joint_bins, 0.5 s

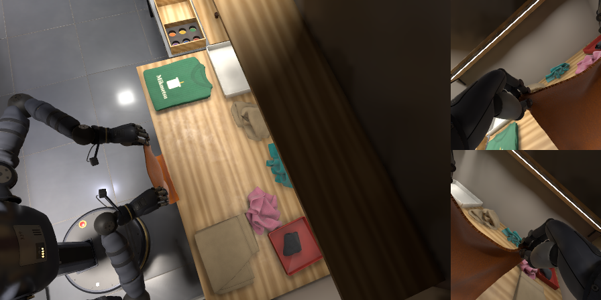R joints 53 16 -61 122 1 -92 58, 534 24 1106, 49 10 -87, 85 17 50, 0, tips 17 47 122, 23 58 127, 4 52 125, -12 48 122, -28 55 108. L joints 34 69 -35 132 29 -52 53, 536 243 1105, 49 -12 -86, -84 19 -50, 0, tips 17 -47 121, 23 -57 126, 4 -53 124, -13 -50 122, -28 -51 109. Torso joints 757. Base. Camera 631 -191 2136, 18 27 -95, 92 -38 7

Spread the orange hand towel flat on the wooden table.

109 156 123 138 118 149 138 0 128 128 128 128 128 128 128 128 128 128 128 128 128 128 128 116 102 116 125 94 123 131 0 128 128 128 128 128 128 128 128 128 128 128 128 128 128 128 128 128 128 128
